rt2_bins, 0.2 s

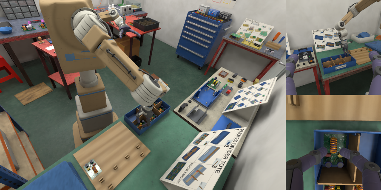R 227 -417 62, -17 -4 -98, -31 95 1, 22, tips 0 -19 145, 0 19 146. L 348 106 386, 0 -100 -7, -100 0 -1, 126, tips 0 75 146, 0 -74 147. Base. Camera -58 -823 812, 38 59 -71, 89 -43 12

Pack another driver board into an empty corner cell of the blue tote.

0 129 128 129 128 128 128 209 128 128 128 128 127 128 128 128 128 128 128 128 0 128 128 128 128 128 128 128 128 128
